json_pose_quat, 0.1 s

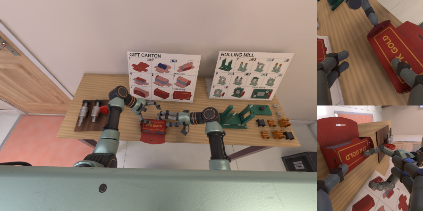R 410 -23 898, 13 86 -49, 7 49 87, 81, tips 0 -50 145, 12 48 147, -12 48 147. L 463 37 859, -7 -68 -73, -76 51 -40, 80, tips 0 49 145, 12 -47 146, -12 -48 147. Base. Camera 118 1 1543, 51 1 -86, 2 -100 0
{"right": {"position": [0.410, -0.023, 0.898], "rotation": [0.038, 0.064, 0.861, 0.503], "gripper": 0.081, "thumb": [0.000, -0.050, 0.145], "index": [0.012, 0.048, 0.147], "middle": [-0.012, 0.048, 0.147]}, "left": {"position": [0.463, 0.037, 0.859], "rotation": [0.181, 0.379, -0.850, 0.318], "gripper": 0.080, "thumb": [0.000, 0.049, 0.145], "index": [0.012, -0.047, 0.146], "middle": [-0.012, -0.048, 0.147]}, "base": [0.000, 0.000, 0.000]}

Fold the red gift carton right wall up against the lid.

{"right": {"position": [0.410, -0.021, 0.905], "rotation": [0.035, 0.065, 0.859, 0.506], "thumb": [0.000, -0.050, 0.146]}, "left": {"position": [0.463, 0.037, 0.853], "rotation": [0.176, 0.375, -0.850, 0.324], "gripper": 0.085, "thumb": [0.000, 0.054, 0.146], "index": [0.012, -0.048, 0.146]}}
